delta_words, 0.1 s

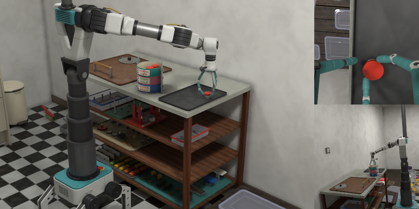R 295 958 2433, 0 100 0, -33 0 94, 48, tips 0 -29 199, 28 15 199, -27 14 199. Base. Camera 995, 0 39 92, 100 0 0

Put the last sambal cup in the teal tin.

R up 3 tipaway 0 close 15t500500500i497500500m503499500
